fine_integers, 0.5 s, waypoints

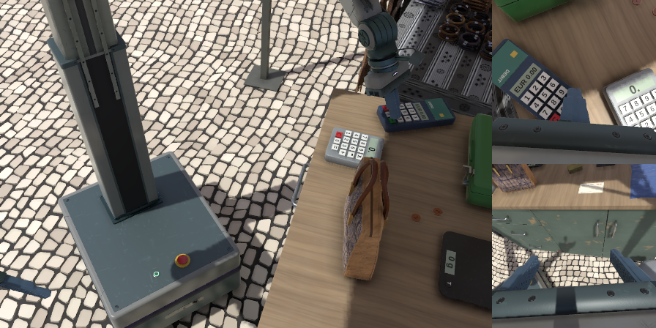R 558 -318 191, 35 65 -67, 81 -57 -13, 110. L 395 576 55, 47 9 -88, 20 -98 0, 0. Camera 975 -196 928, -55 33 -77, 52 86 0
55824,-31805,19072,-22535,-10954,-8922,11000,39496,57580,5512,-29856,-2979,-7541,0

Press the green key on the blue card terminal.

55791,-31833,19081,-22528,-10954,-8938,11000,39452,57528,3733,-29855,-2969,-7538,0
